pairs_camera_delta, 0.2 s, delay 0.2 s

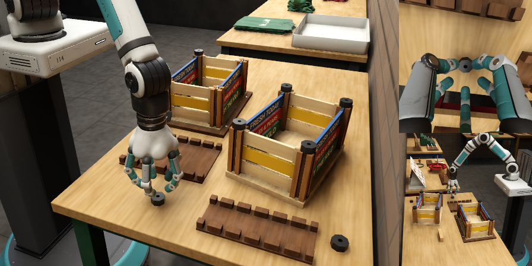R -97 110 791, 0 86 51, 40 47 -79, 46, tips 0 -31 146, 30 -10 146, 18 25 147, -18 25 146, -29 -9 146. Base. Camera 558, 0 -86 -51

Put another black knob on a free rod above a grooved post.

position x=-1 y=+13 z=+8 index index_x=+0 index_y=+0 index_z=+0 middle middle_x=+0 middle_y=+0 middle_z=+0 ring ring_x=+0 ring_y=+0 ring_z=+0 little little_x=-1 little_y=+0 little_z=+0 | base forward=+0 left=+0 turn_left=+0.0
